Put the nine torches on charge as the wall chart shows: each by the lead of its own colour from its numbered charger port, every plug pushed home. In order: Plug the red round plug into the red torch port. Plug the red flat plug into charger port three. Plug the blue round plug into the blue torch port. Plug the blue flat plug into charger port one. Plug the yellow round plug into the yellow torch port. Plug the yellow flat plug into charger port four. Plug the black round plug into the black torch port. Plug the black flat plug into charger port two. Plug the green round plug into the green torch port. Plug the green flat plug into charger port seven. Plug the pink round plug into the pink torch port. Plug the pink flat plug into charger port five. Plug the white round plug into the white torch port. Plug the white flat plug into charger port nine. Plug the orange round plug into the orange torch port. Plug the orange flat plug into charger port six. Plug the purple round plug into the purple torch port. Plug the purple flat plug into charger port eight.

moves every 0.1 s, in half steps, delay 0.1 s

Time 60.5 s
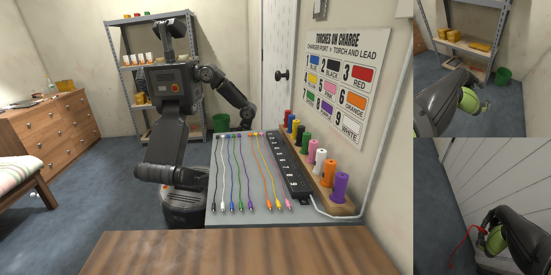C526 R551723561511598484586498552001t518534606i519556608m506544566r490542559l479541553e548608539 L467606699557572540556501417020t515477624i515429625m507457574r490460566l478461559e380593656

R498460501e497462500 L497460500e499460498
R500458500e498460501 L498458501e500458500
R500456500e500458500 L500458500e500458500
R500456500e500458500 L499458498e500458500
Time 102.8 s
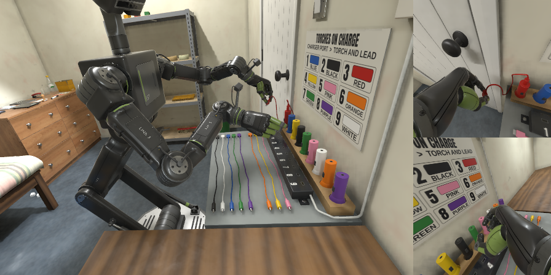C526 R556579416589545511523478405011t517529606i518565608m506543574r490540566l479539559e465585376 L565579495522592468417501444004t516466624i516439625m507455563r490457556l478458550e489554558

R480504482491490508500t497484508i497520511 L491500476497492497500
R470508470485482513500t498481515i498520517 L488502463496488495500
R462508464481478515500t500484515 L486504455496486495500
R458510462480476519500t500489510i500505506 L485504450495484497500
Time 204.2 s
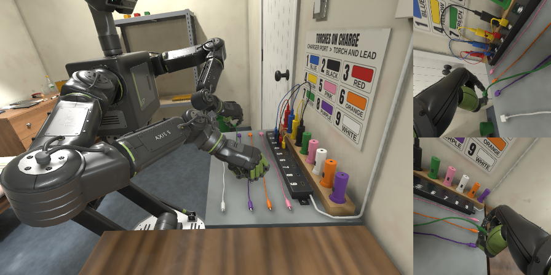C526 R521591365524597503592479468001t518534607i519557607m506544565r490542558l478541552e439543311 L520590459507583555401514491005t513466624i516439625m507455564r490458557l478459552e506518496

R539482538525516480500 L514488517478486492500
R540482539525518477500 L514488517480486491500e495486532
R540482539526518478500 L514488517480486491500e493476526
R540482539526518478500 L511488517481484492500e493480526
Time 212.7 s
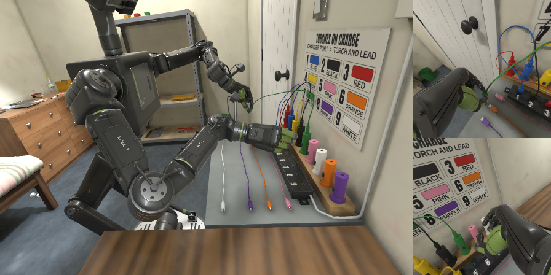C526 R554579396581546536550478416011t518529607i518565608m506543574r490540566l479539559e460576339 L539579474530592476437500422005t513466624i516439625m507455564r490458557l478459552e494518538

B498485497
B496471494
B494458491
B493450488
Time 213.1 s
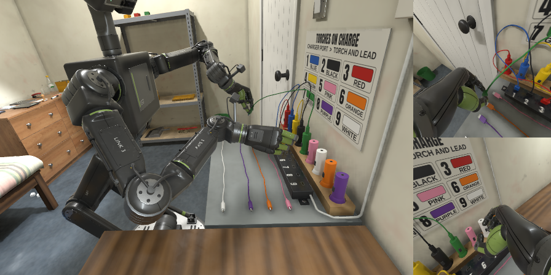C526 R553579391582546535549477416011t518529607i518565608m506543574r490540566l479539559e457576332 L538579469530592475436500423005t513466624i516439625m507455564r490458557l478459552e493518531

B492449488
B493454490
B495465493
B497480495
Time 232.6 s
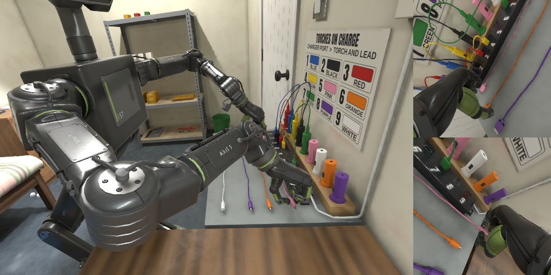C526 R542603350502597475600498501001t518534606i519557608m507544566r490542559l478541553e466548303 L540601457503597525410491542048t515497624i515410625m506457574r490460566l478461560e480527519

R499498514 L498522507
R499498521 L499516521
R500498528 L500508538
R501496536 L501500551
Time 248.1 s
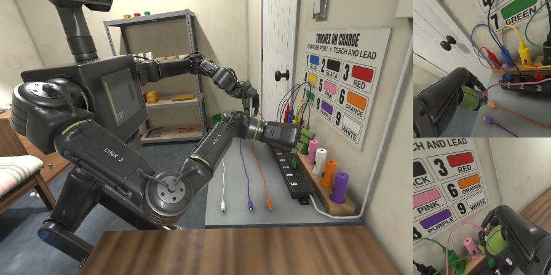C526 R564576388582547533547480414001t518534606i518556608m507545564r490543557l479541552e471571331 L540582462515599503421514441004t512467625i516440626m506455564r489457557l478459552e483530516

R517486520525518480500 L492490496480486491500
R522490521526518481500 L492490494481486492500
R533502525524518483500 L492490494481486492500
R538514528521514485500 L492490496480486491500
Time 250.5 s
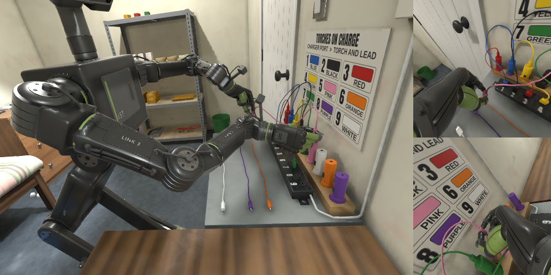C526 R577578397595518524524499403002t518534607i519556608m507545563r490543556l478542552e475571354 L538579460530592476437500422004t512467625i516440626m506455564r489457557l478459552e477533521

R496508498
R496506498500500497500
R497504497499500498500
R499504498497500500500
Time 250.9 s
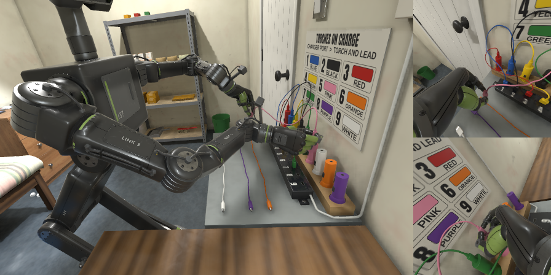C526 R577580397596517524524498403002t518534607i519556608m507545563r490543556l478542552e475572354 L538579460530592476437500422004t512467625i516440626m506455564r489457557l478459552e477533521

R499504498496500498500
R496506498495500497500
R497508497494500499500
Rt499506497i501495498
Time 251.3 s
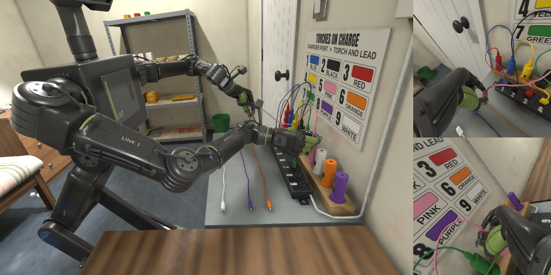C526 R576581397596517523524494403002t519534607i519556608m507545563r490543556l478542552e475572355 L538579460530592476437500422004t512467625i516440626m506455564r489457557l478459552e477533521

Rt499507496i501494497l501500500
Rt499508496i501493497
R497502497t499509496i501492496
R497502497498500501500t500514493i503487493m500500501
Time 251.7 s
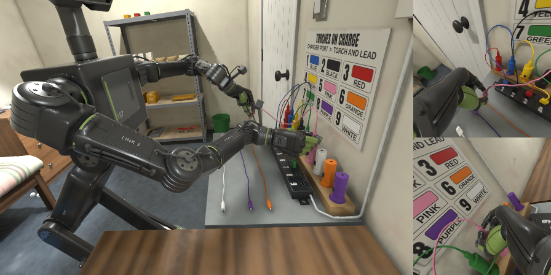C526 R577582397596517523524493403001t519534606i519556608m507545563r490543556l478542551e475572355 L538579460530592476437500422004t512467625i516440626m506455564r489457557l478459552e477533521

R499504498495500504500t501519489i504483489e506492501
R497508500491500505500t501520488i504482488e508488501
R497514497488500502500m500500499e506492501
R496518495489500499500e503498503
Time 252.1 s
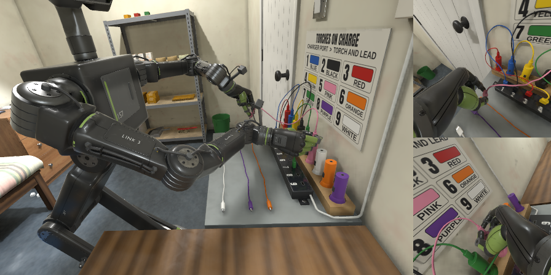C526 R577582397595520522525489404000t520535607i519556608m507545564r490543556l478542551e476571355 L538579460530592476437500422004t512467625i516440626m506455564r489457557l478459552e477533521

R496522495490500498500l500500499e499502506
R496522495492500499500
R496522495493500501500
R499510496498502501500
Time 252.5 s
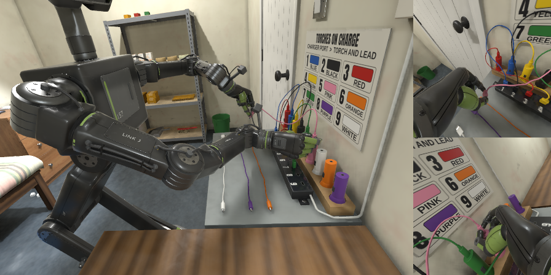C526 R576584397596520521525482405000t522536607i519556608m507545563r490543556l478542551e476570355 L538579460530592476437500422004t512467625i516440626m506455564r489457557l478459552e477533521

R497502497508502504500
R497498497511500504500
R497498497507500502500
hold
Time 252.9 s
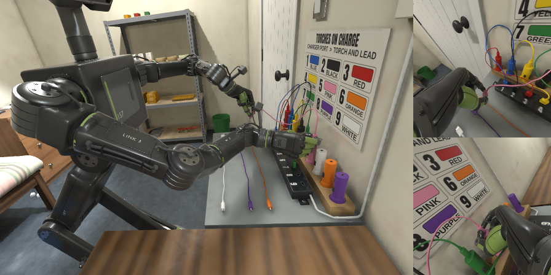C526 R577584397595520522525486404000t521536607i519556608m507545563r490543556l478542551e476570355 L538579460529592476437500422004t512467625i516440626m506455564r489457557l478459552e477533521

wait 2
R497498497
Ri504481487
Rt499515490i503485490m500500502r500500501l500499501
Rt498505497i501497496m500499506r500499502l501497503
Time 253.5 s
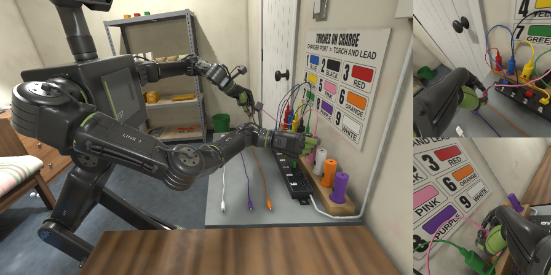C526 R577584397595520522525487404000t520536607i519556608m507545563r490543556l478542551e476570355 L538579460530592476437500422004t512467625i516440626m506455564r489457557l478459552e477533521

Rt497495499i499507499m500497508r500497506l501498507
Rt497493501i498509500m499499508r500498508l501498507
Rt497492502i498509501m499500506
Rt499496500i499504500r500500504
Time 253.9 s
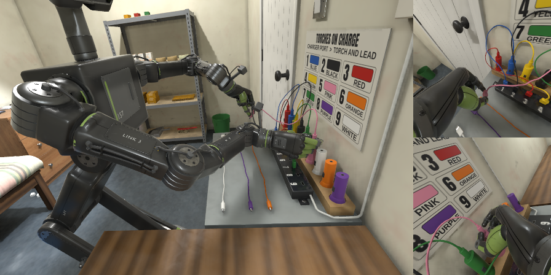C526 R577584397595521522525487404007t518531607i518563608m506543572r490540563l479539558e476570355 L538579460530592476437500422004t512467625i516440626m506455564r489457557l478459552e477533521

Rt500499499i500501500l500500502
Ri500499500
Rl500500501
R496496498
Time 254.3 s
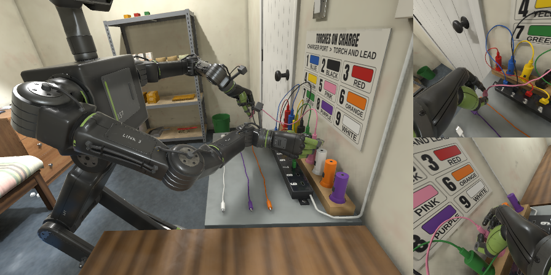C526 R576584397595521522525487404011t517528606i517566608m506543574r490540566l478539560e476570355 L538579460530592476437500422004t512467625i516440626m506455564r489457557l478459552e477533521

R486490496501500504500
R476486493503502510500
R466482487504500515500
R458480480503498516500
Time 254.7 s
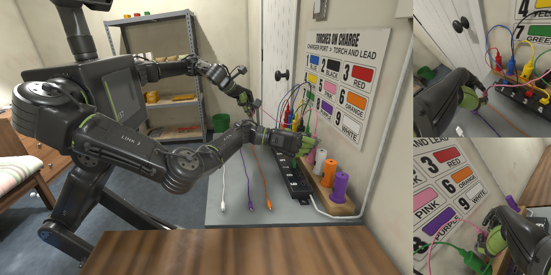C526 R573582396594525521525490404011t517528606i517566608m506543574r490540566l478539560e476571352 L538579460530592476437500422004t512467625i516440626m506455564r489457557l478459552e477533521

R452482467494490515500e491502430
R447486458486480511500e485498409
R447488451479476509500e476494398
R445490452479474509500e473486401
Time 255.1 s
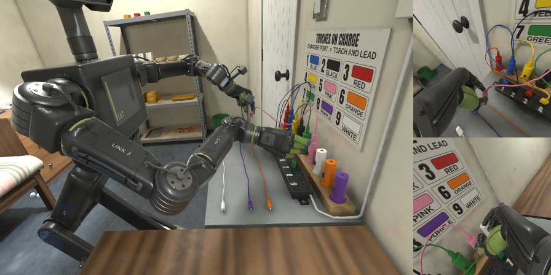C526 R562580390589536528535487407011t517528606i517565608m506543574r490540566l478539560e473572338 L538579460530592476437500422004t512467625i516440626m506455564r489457557l478459552e477533521

R448494452479474509500e470480403 L500500490499496498500
R452498451478474511500e468474410 L502502480497492497500
R459504451476476512500e467470419 L509506454494484492500
R465508451476478515500e469468427 L514512429491478489500
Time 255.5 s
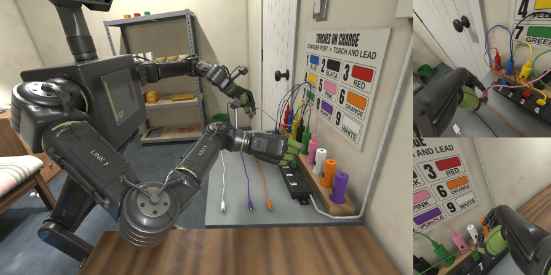C526 R551580380579548537553476419011t517528606i517565608m506543574r490540566l478539560e466568317 L539579457532591475440499420004t512467625i516440626m506455564r489457557l478459552e479534520

R468512451476480515500e468466433 L517516411489472486500e565526413
R469512450476480515500 L516516406487470485500e562528400
R468512451476480515500 L516514406487470485500e553530397
R466512453477478516500 L518516408487470485500e543534395
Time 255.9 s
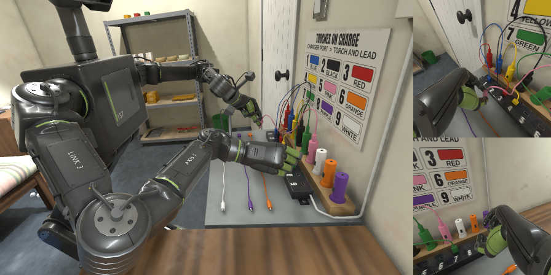C526 R544583370567564538567469433011t517528606i517565608m506543574r490540566l478539560e459560303 L543583438546585475458497410004t512467625i516440626m506455564r489457557l478459552e491539503

R466512453476478515500 L519516409487470485500e534536390
R468514454476480515500 L519518412487470485500e525530392
R469512456476480515500 L528518427487472485500e515526402
R469512456476480515500 L542520447487472485500e502536418
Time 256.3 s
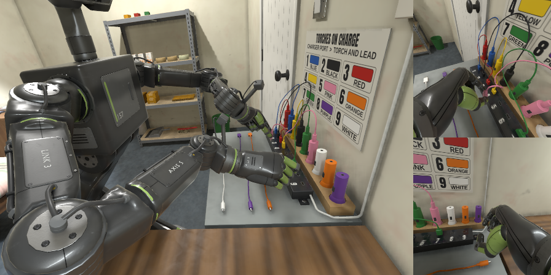C526 R537587360553577535580467450011t517528606i517565608m506543574r490540566l478539560e451552292 L548586419560577479478491403004t512467625i516440626m506455564r489457557l478459552e498546479

R474510465480484514500 L546524468489474486500t503489497i502513496e492546434
R480504475485488510500 L541528484490478488500t503487497i502514495m500500499r500500499e485550447
R488502489 L527526496494486492500t503485496i502516494l500500499e485542469
L513520503496494495500t503483495i502517494e490528485
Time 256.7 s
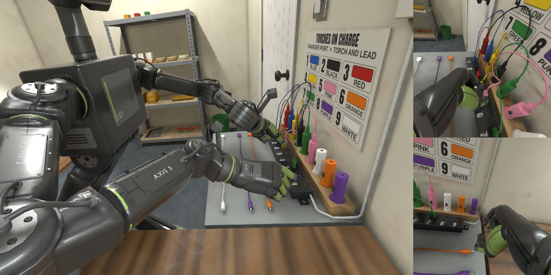C526 R531590352543585530588469463011t517528606i517565608m506543574r490540566l478539560e444545286 L558592412570570486495485401004t513467625i517440626m506455564r490457557l478459551e497555464

L502510506t503483495i502515494e495516497
R498496501500498500500 L498502504499498498500t503489497i501510497m500500499
Lt503490497i501509497
Lm500501500
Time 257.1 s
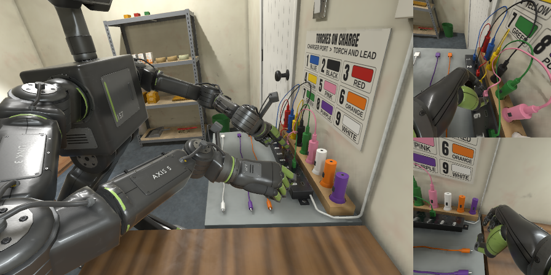C526 R531590352542585530588469464011t517528606i517565608m506543574r490540566l478539560e443545286 L559594412571569486497483401005t512467625i516441626m506455563r490457556l478459551e495559462

Ll500500501
hold
R498498504
R499500506 L499498506
hold
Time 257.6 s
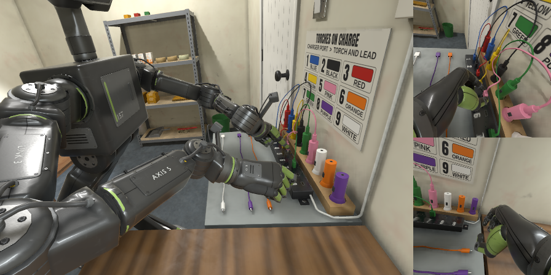C526 R531590352542585530588469464011t517528606i517565608m506543574r490540566l478539560e443545285 L559594412571569486497484401004t513467625i516440626m507456563r490457556l478459551e495559462

R498498504
hold
hold
L497504503501498502500
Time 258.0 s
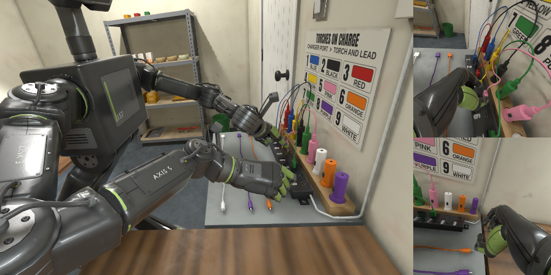C526 R531590352542585530588469464011t517528606i517565608m506543574r490540566l478539560e444545286 L559594413571569486497484401004t513467625i516440626m507456563r490457556l478459551e495559463

L495510504501494502500
L494512505
L497508505e495512497
L498504507
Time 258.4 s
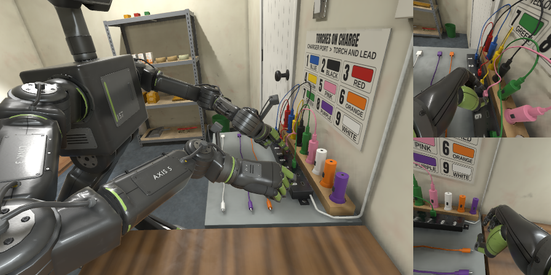C526 R531590352542585530588469464011t517528606i517565608m506543574r490540566l478539560e444545286 L558596413571570489500484401004t513467625i516440626m507456563r490457556l478459551e495560461

L498502507503500500500t501489497m500500501l501500500
L500500503511498501500
L500500497518498500500
L499502493521500501500t500487496i502511496
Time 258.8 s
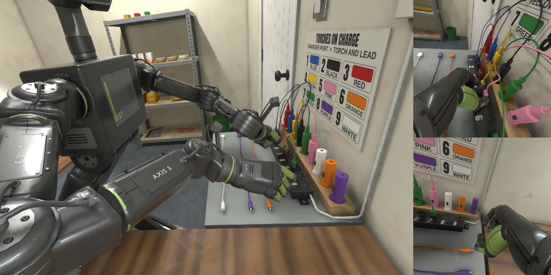C526 R531590352542585530588469464011t517528606i517565608m506543574r490540566l478539560e444545286 L558597413570571493501489401005t514468625i516440626m507456564r490457556l478459551e494561460

L499504493518500500500t500486496i502513496m500499499
L500502497511500501500t500484495i502515495
L498502501t501483495i502517494
Lt501481494i502518493
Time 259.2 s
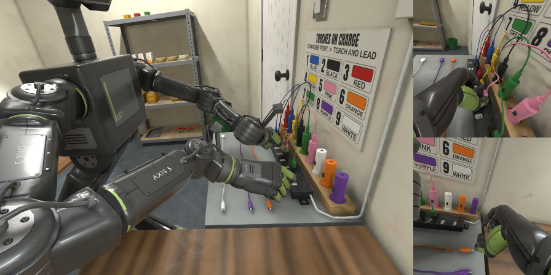C526 R531590352542585530588469464011t517528606i517565608m506543574r490540566l478539560e444545286 L558597412570571501501501400004t513467625i516441626m507455563r490457556l478459551e494560454

Li503519493
hold
L500504503500500503500
L503504503499500506500
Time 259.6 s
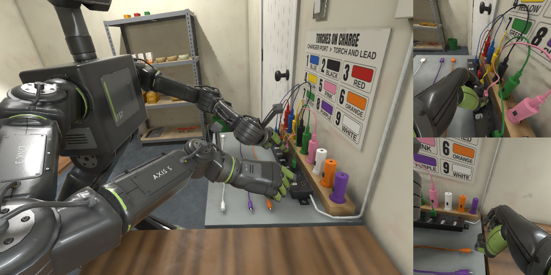C526 R531590352542585530588469464011t517528606i517565608m506543574r490540566l478539560e444545286 L558597412570571501500501400004t512467625i518441626m507455563r490457556l478459551e494560454

L503508503499500506500
L500510503
L500510503
L500510503
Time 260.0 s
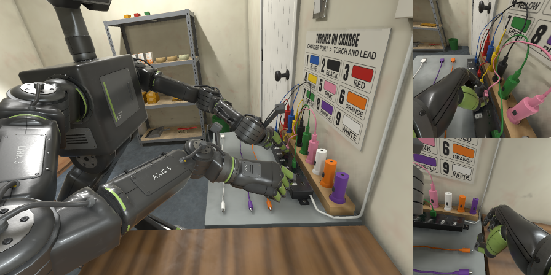C526 R531590352542585530588469464011t517528606i517565608m506543574r490540566l478539560e444545286 L558597412569573501501500400004t513467625i518442626m507455563r490457556l478459551e494559454

hold
hold
L498512504t504470488i502527487m500501501
L500514503t506458478i505537477
